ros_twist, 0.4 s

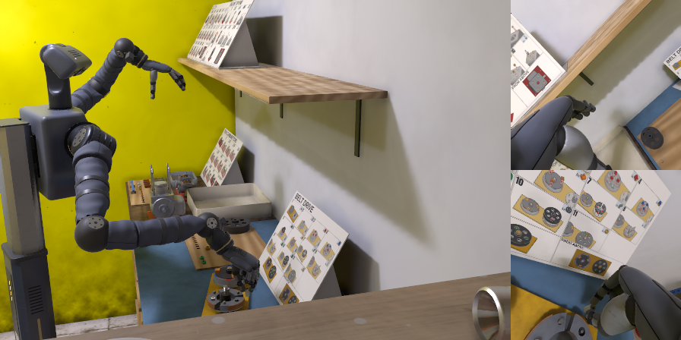R 351 -607 876, 1 -3 -100, 71 -70 3, 1, tips 15 35 124, 16 57 125, 7 45 63, -10 43 56, -22 42 51. L 470 71 1373, 25 -6 -97, -85 46 -24, 96, tips 15 12 123, 21 -106 124, 4 -106 125, -13 -107 122, -28 -104 102. Camera -460 -1789 1609, 56 79 -26, 81 -58 -1

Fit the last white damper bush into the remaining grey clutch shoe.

right_twist: {linear: {x: 0.003, y: 0.000, z: -0.015}, angular: {x: 0.01, y: 0.02, z: 0.00}}
right_gripper: {position: 0.000}
right_thumb: {thumb_x: 0.000, thumb_y: 0.000, thumb_z: 0.000}
right_index: {index_x: 0.000, index_y: 0.000, index_z: 0.000}
right_middle: {middle_x: 0.000, middle_y: 0.000, middle_z: 0.000}
right_ring: {ring_x: 0.000, ring_y: 0.000, ring_z: 0.000}
right_little: {little_x: 0.000, little_y: 0.000, little_z: 0.000}
left_twist: {linear: {x: 0.000, y: 0.000, z: 0.000}, angular: {x: 0.00, y: 0.00, z: 0.00}}
left_gripper: {position: 0.096}
left_thumb: {thumb_x: 0.000, thumb_y: 0.000, thumb_z: 0.000}
left_index: {index_x: 0.000, index_y: 0.000, index_z: 0.000}
left_middle: {middle_x: 0.000, middle_y: 0.000, middle_z: 0.000}
left_ring: {ring_x: 0.000, ring_y: 0.000, ring_z: 0.000}
left_little: {little_x: 0.000, little_y: 0.000, little_z: 0.000}
